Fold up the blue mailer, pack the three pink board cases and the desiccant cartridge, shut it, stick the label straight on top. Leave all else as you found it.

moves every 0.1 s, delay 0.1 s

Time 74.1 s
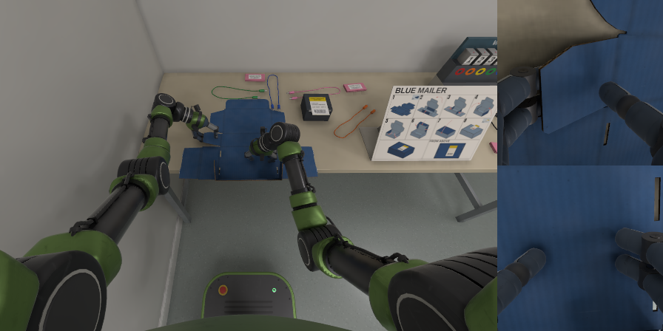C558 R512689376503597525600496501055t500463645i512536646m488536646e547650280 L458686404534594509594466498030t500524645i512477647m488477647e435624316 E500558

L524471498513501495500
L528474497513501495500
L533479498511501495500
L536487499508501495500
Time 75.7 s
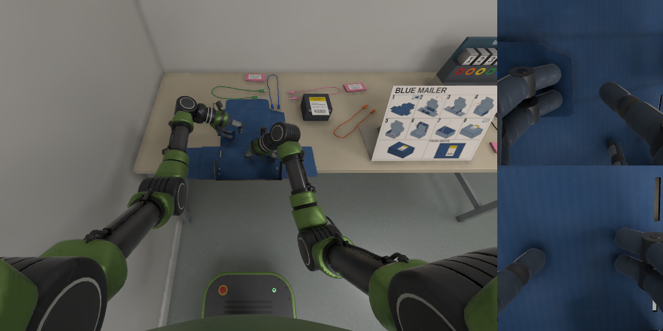C558 R512690377503597525600497502055t500463645i512536646m488536646e547650281 L481676404541590517591460493030t500525645i512476646m488478646e444632310 E500558

Rt500488501 L459474507482496524500
L464489506484497521500t500497499i500501500m500502500
L475504504489498514500t500488496i500508498m500509498
Rm500505503 L487515502t500496500i500504500m500504500
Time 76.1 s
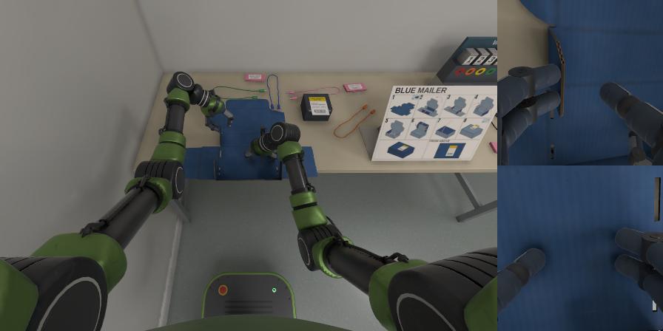C558 R512690377503597525600497502055t500463645i512536646m488536646e547650281 L470671405519598503598480501026t500521644i512478646m488479646e443623318 E500558

L494522501t500498501i500503500m500503500
L497521500499500501500t500500502i500502501m500503501
L497515501t500497501i500503501
Rm500506502 Lt500496500i500504500m500504500
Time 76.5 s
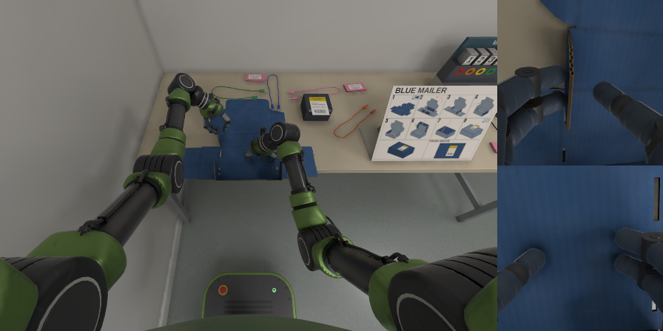C558 R512689377503597525600496501055t500463645i512536646m488535647e547650281 L468677405517599500599483502018t500518645i512482646m488483646e443622319 E500558

L498503501t500495500i500504500m500505500
L498502500t500495500i500505500m500505500
L497501500t500496500m500505500
Lt500495500i500504500m500505500
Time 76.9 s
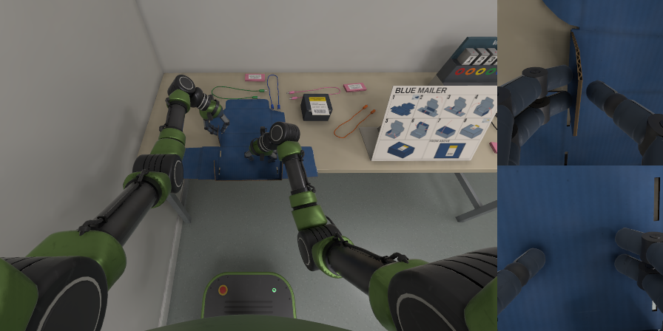C558 R512689377503597525600496501055t500463645i512536646m488535647e547650281 L468677405517599500599483502008t500513645i512487647m488488647e443622319 E500558

Rm500507502 Lt500495500i500505500m500505500
Lt500495500i500505500m500505500
L500501501t500498500i500505500m500501500
Lt500501500i500505500
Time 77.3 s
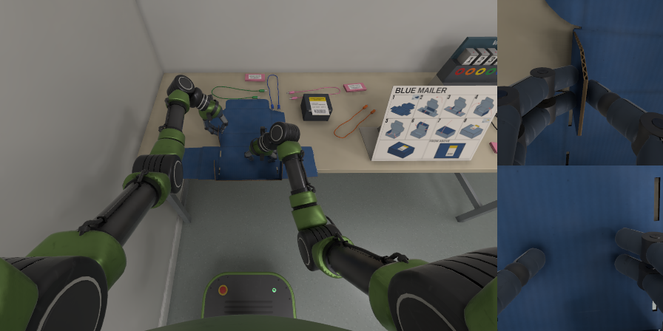C558 R512689377503597525600496501055t500463645i512536646m488536647e547650281 L467677405517599500599483502001t500509646i512491647m488491647e443622319 E500558

Lt500489495i500508497m500510496
Lt500477487i500515492m500518491
Rm500507502 Lt500469480i500522487m500524487
Lt500471481
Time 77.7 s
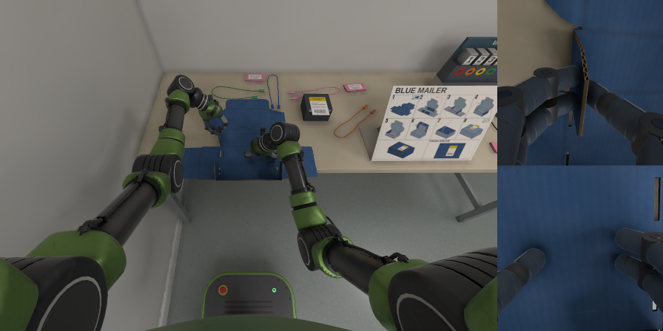C558 R512689377503597525600496501055t500463645i512536646m488536647e547650281 L467678405517599500599483502000t500507645i512493646m488493646e443621319 E500558

hold
hold
L501497495503500501500
Rm500508502 L501495489506501502500
L501494484512501503500
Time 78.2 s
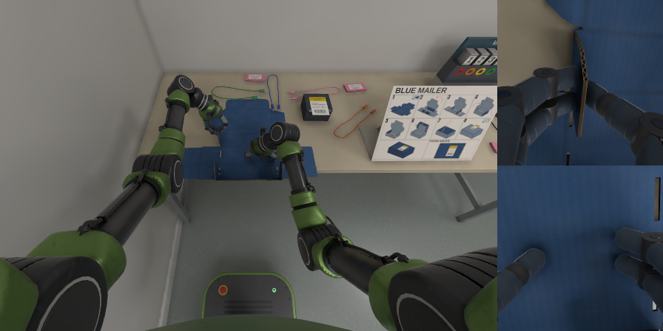C558 R512689376503597525600496501055t500463645i512536646m488536647e547650280 L467677404516599502599484501000t500507644i512493646m488493646e443624316 E500558

L501494481518500503500
L501496480522500503500
L501497479524499503500
Rt500488501 L502499479524500503500
